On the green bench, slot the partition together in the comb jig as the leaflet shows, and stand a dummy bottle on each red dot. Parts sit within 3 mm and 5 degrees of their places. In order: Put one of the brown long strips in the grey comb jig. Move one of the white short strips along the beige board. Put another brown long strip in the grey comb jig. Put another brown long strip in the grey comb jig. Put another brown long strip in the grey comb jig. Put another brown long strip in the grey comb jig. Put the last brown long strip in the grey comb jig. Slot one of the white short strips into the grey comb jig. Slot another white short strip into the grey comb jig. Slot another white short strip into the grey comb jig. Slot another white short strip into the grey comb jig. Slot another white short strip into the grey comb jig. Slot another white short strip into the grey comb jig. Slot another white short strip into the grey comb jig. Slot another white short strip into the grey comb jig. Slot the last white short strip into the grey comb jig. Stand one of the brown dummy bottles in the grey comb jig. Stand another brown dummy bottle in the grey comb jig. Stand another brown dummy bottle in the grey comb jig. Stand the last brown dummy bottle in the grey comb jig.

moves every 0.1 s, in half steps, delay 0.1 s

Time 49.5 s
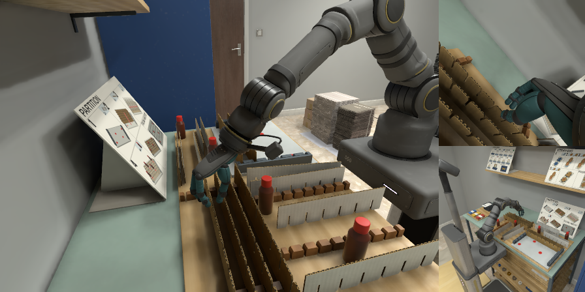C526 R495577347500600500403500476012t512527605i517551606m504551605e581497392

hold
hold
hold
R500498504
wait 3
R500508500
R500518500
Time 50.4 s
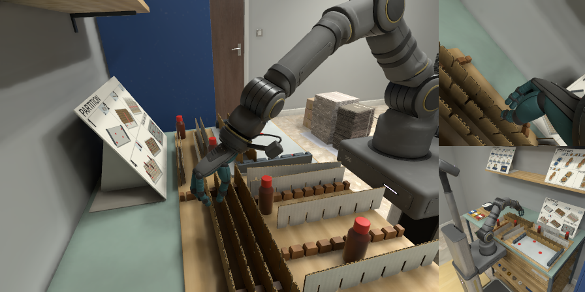C526 R495577347500600500403500476012t512527605i517551606m504551605e581497392

R500528500
R500530500
R500528500
R500524500
R500514500
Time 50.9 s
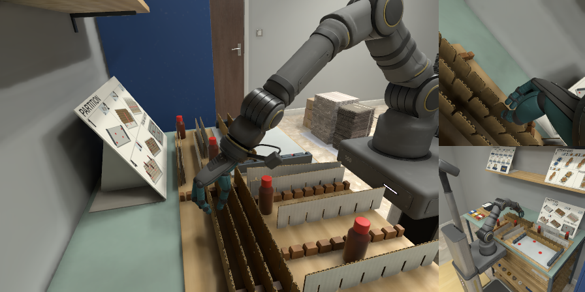C526 R495582347500600500403500476012t512527605i517551606m504551605e579499390

hold
hold
hold
Rt501508499i500493498m500492499
hold
Ri500494499
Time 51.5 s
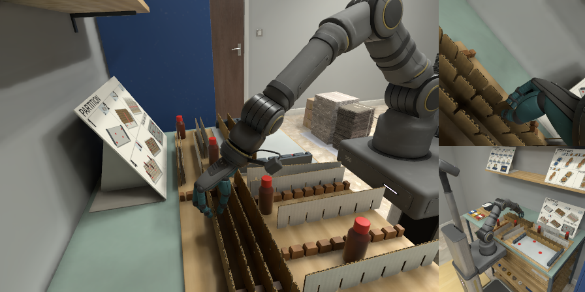C526 R495584347500600500403500476005t513530604i518548605m504548605e579499390

Ri500497500
Rt500505499i500495499m499498499
Rt500508498i500494498m499497498
Rt500510498i500493498m500496498
Rt500512497i499493497m500496498
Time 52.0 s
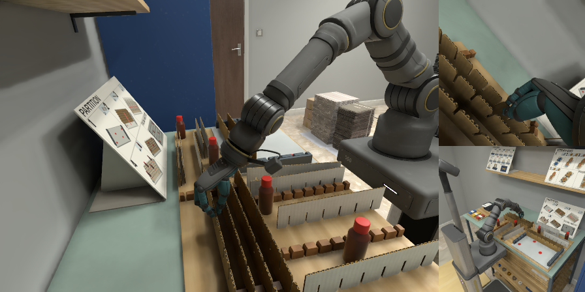C526 R495584347500600500403500476000t513533605i518544605m503544604e579499390

Rt500513495
Rt501514494i498493496m501496498
hold
hold
hold
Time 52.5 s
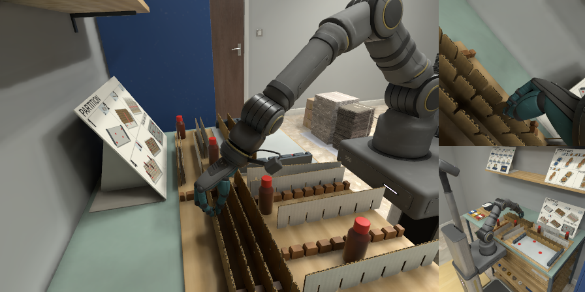C526 R495584347500600500403500476000t513534604i516545604m504544604e579499390

R499492503497498499500t499501499i502499500m500499500
R499484503t499502499i503497500
R499476503497498499500t499504498i503496499m500499499
R500472500t500507498i501494498m500498498
R500462500t500509497m500498498
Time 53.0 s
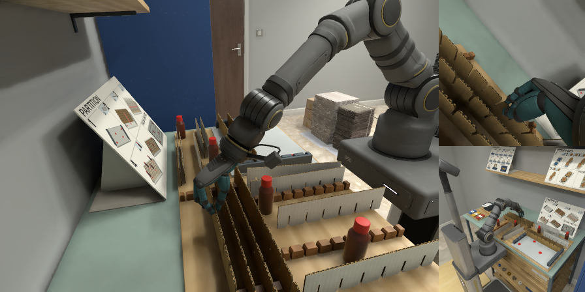C526 R495582347500600499403500475000t512532604i519545605m504544604e579498391

R500450500t500512497i497494497
R501428502
R500410504
R503400512
R506404526
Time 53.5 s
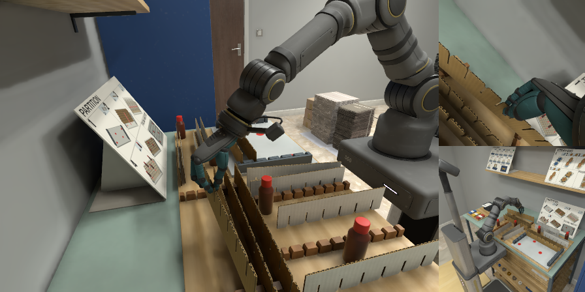C526 R495567347500600499403500475000t512534605i518544605m503545604e582495394

R515422555
R521444585
R528472609
R530492619
R532506622499500498500
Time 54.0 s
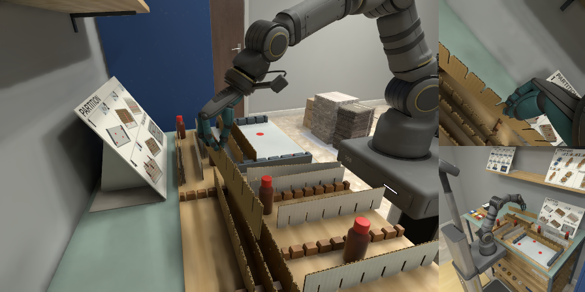C526 R499553363500600498403500474000t512534605i518544605m503545604e592487402

R530508623
R530508623
R530508623
R532508622
R530508623
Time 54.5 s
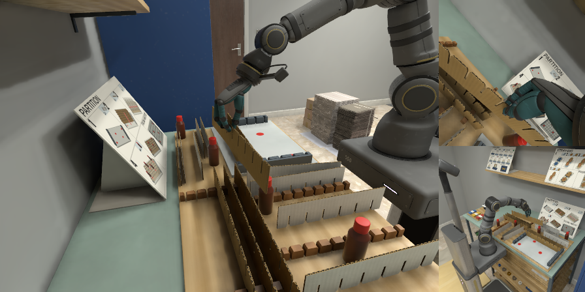C526 R506555390500600498403500475000t512534605i518544605m503545604e603482410

R530508623
R532508622
R532508622
R532508622e515502531
R532510622
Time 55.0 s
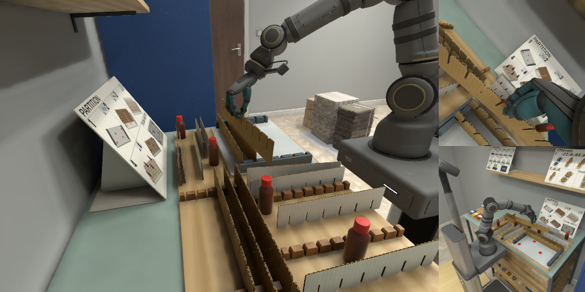C526 R514557418500600498403500475000t512534605i518544605m503545604e609481414

R532508622
R531508620
R528512619
R526530605
R521548585
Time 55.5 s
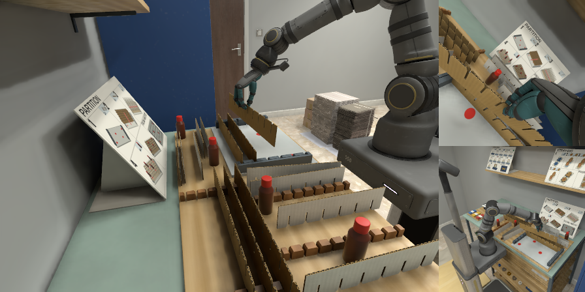C526 R521559445501600498403500474000t512534605i518544605m503545604e611483423

R513556551
R506550526
R502532508
hold
hold
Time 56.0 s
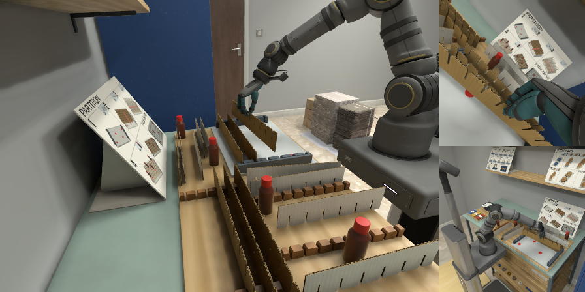C526 R524569454501600498403500474000t512534605i518544605m503545604e609487432

hold
hold
hold
R499500498
R498500496
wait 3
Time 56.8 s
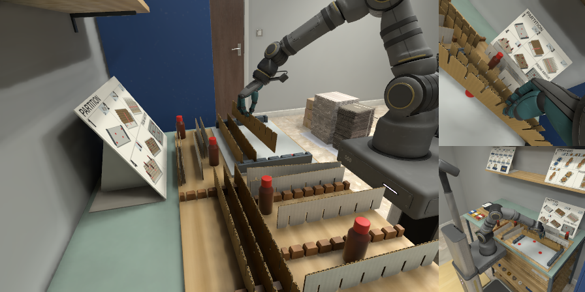C526 R523569454501600498403500474000t512534605i518544605m503545604e609487432

R498490501
R498480501
R498468501
R500464500
R498472501502508495500
R498484501503516492500
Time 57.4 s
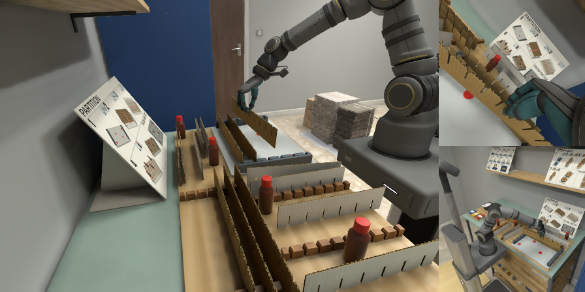C526 R523565454501600498403500474000t512534605i518544605m503545604e610485430

R497494499505518491500
R497498499503514492500
hold
hold
hold
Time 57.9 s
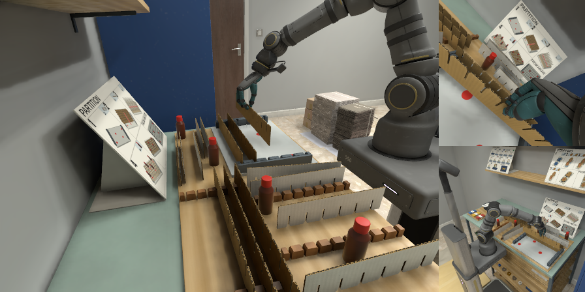C526 R523563454506600500401506484000t512534605i518544605m503545604e609484427

hold
R500512500
R500524500
R500532500502502499500
R499534498
R499534498
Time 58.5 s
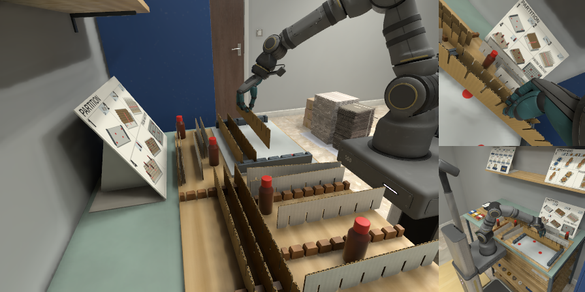C526 R523566454507600500401507485000t512534605i518544605m503545604e608485428

R500532500
R500528500
R499522498
R498514496
R498510496503500501500
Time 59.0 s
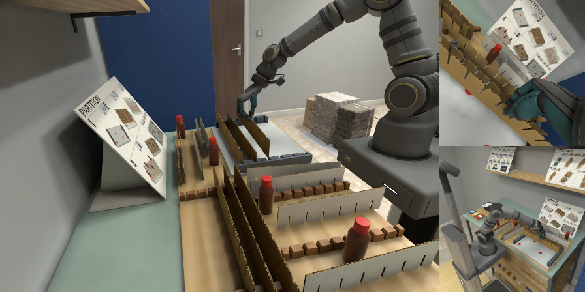C526 R523573454507600500401507485000t512534605i518544605m503545604e607486430

R500508496
R502508495
R500508496499500498500
R499508498497500499500
R498510501
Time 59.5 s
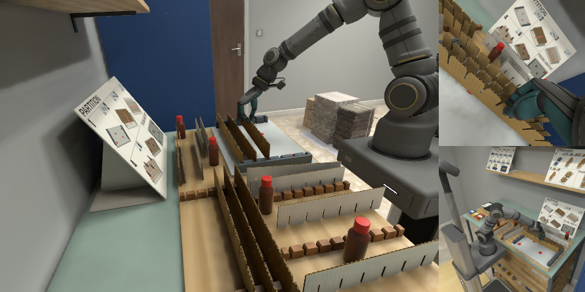C526 R524575453507600501401507486000t512534605i518544605m503545604e606486430

R499514503497500499500
R499520503497500499500
R497526504497500499500
R498526501497500499500
R498522501
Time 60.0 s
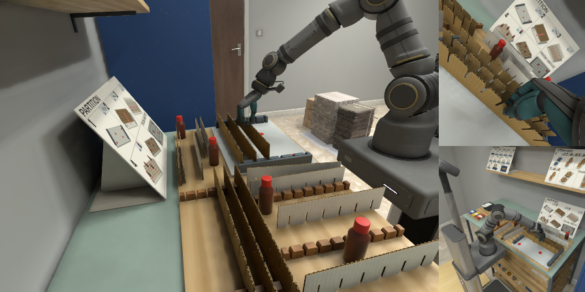C526 R524578454507600500401507485000t512534605i518544605m503546604e605488433

hold
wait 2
Rt500501499i500499500m500499500
Ri500499500
Rt500499500i500501500m500501500
hold
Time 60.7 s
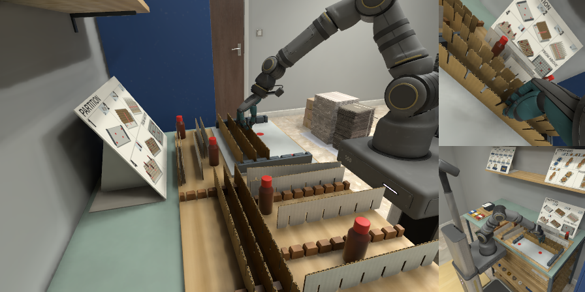C526 R523582454508600499401507485000t512532605i518545605m503546604e604489435

R500494500t500499500i500502500m500502500
R499482498t500498500i500503500m500503500
R497454490t500496500i500504500m500505500
R494430474t500495500m500503500
R488428442498498501500t501497500i500503500m500501501
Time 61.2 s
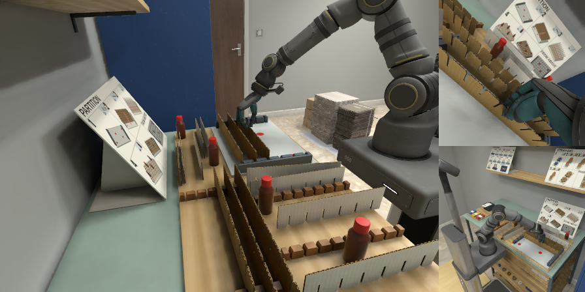C526 R523578454508600499401507485007t511530605i518548605m503549604e605488433

R482444411499496503500m500500501
R478472389m500501501
R475492379501496502500
R475504374
R475508374499496503500
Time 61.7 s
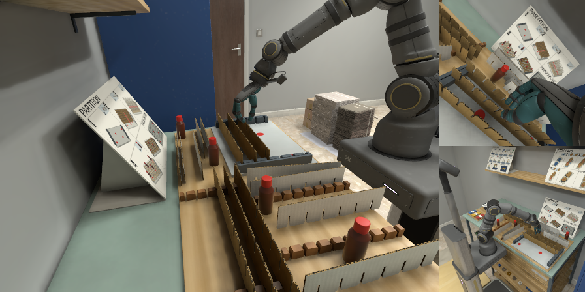C526 R519568434506600499402506483012t512527605i518551605m503551605e607483421

R475508374
R475510374500496504500
R475508373
R475508373502496504500
R473508373
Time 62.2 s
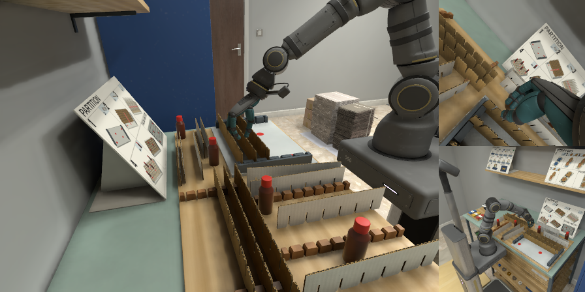C526 R514570406504600499402504481012t512527605i518551605m503552605e604482413

R475508374499496503500
R475508374499496503500
R475508374499496503500
R475508374500496504500
R475508374
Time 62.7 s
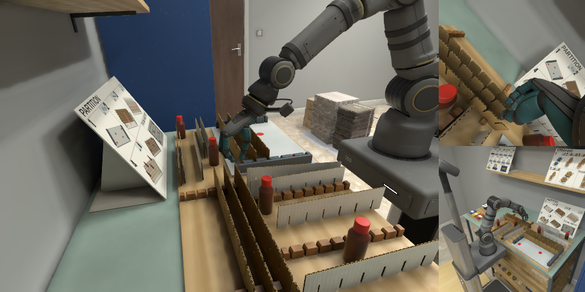C526 R508572377503600500402503478012t512527605i518551605m503552605e597485404

R476508376500498504500
R477510382499498503500
R483516413
R490524447499498503500
R494520478
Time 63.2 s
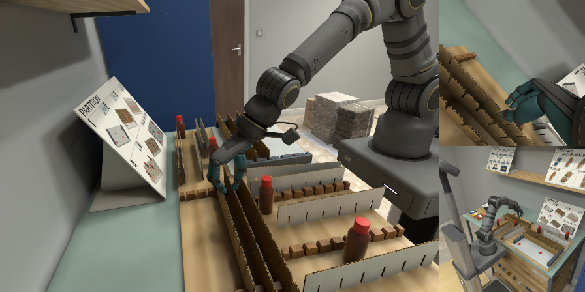C526 R503574352501600500403501476012t512527605i518551605m503552605e589491390

hold
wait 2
R501498502
R501500502
R499508503
R499516503
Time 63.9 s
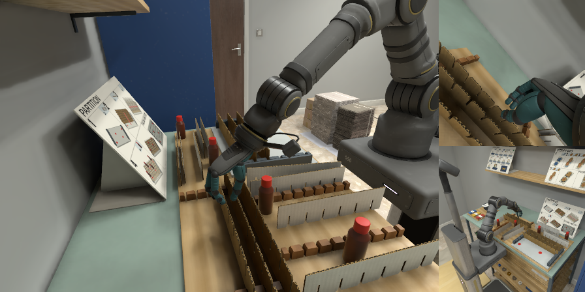C526 R502577348500600500403500476012t512527605i518551605m503552605e588492388

R499526503
R499528503
R499528503
R499524503
hold
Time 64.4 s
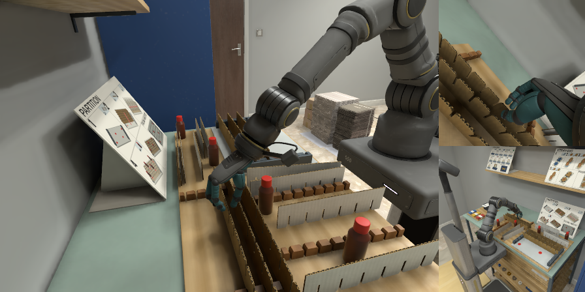C526 R502582348500600500403500476012t512527605i518551605m503552605e586494387

R501508502
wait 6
R499498503
hold
hold
hold
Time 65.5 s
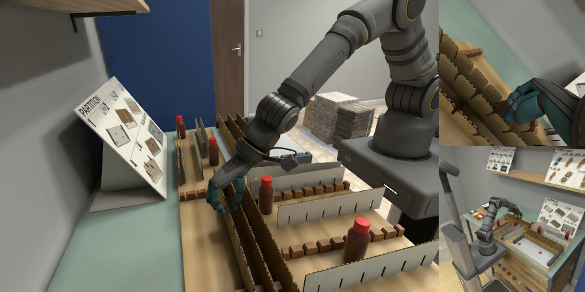C526 R502584348500600500403500476012t512527605i518551605m503552605e586494386

Rt501508499i500492499m500494500
Rm500492498
Rm500493498
Rm500497499
Rt500505499i499496500m500498500
Rt500508498i499494499m501497499
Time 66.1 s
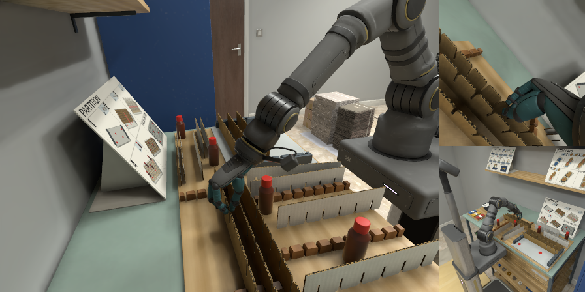C526 R502584348500600500403500476000t513532605i518545604m503545604e586494386

Rt500510497i499493498
Rt501511497i499492497m501496498
Rt501513496i500492496m500495498
Rt501514495i500495497m500495497
hold
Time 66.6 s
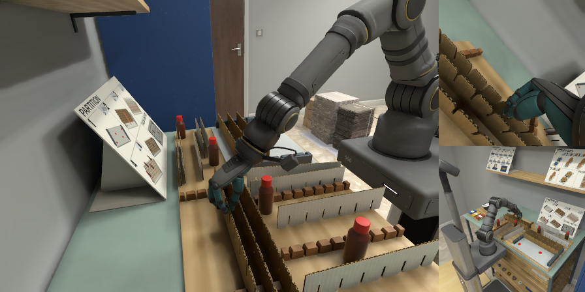C526 R502584348500600500403500476000t513533605i517544605m504544604e586494386

hold
Rt499502498i500498499m499499499
Rt499502498i500496499
Rt499503497i500494498m499497499
R501492502499496498500t500506497i500493498m500497499
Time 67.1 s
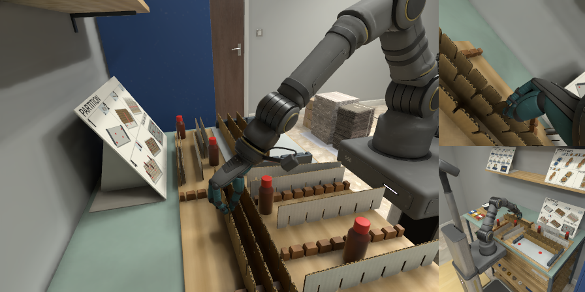C526 R502584348500600500403500476000t512533604i518545605m503545604e586494386

R501484502497492499500t500509497i500493497m500496499
R499476503497490499500t500512497m501497499
R499472503497492499500
R498462501
R500450500t499505499i498500500m501502500
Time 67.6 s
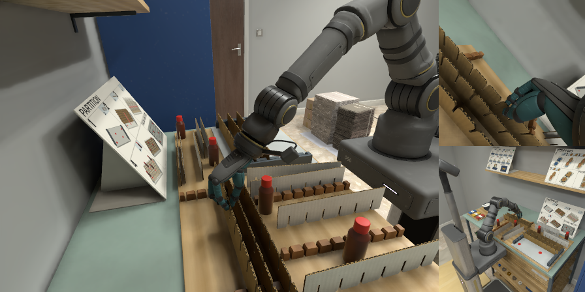C526 R502581349501600499404500471000t513532604i519544605m503543604e586493390

R500428500t499507499e518482524
R499408503t500508498i497498499m500501499
R501396506t501510497i498496498m500498498
R504396513t501510496i500494497m499496498
R511408537t501510495i502492496m499493497
